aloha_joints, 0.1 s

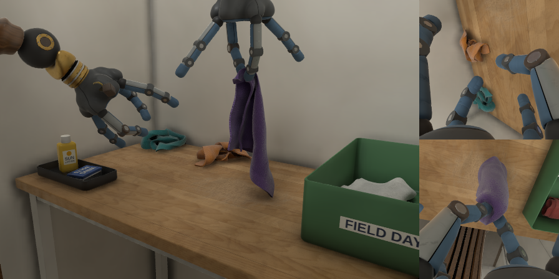R joints 11 -2 -24 111 -2 -103 139, 536 -136 294, 12 0 -99, -59 -81 -7, 4, tips 0 -7 178, 146 0 157, 2 16 180, -146 0 158. L joints -28 -30 9 101 25 -23 24, 470 109 164, 67 -37 -64, -73 -47 -50, 36, tips 0 28 179, 101 0 183, 0 -28 179, -96 0 183. Torso joints 747. Base. Camera -181 -481 339, 83 50 -25, 52 -86 0
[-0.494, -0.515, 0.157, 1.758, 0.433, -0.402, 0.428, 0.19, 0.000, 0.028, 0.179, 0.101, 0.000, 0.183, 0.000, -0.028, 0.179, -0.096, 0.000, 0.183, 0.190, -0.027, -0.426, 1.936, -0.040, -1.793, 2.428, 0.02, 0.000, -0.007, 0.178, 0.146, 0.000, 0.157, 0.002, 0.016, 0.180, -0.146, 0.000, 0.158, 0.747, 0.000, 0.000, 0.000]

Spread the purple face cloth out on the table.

[-0.486, -0.517, 0.116, 1.696, 0.505, -0.249, 0.463, 0.19, 0.000, 0.028, 0.179, 0.101, 0.000, 0.183, 0.000, -0.028, 0.179, -0.095, 0.000, 0.183, 0.186, -0.017, -0.430, 1.928, -0.034, -1.799, 2.490, 0.00, 0.000, -0.003, 0.176, 0.146, 0.000, 0.158, 0.000, 0.009, 0.177, -0.146, 0.000, 0.157, 0.747, 0.000, 0.000, 0.000]
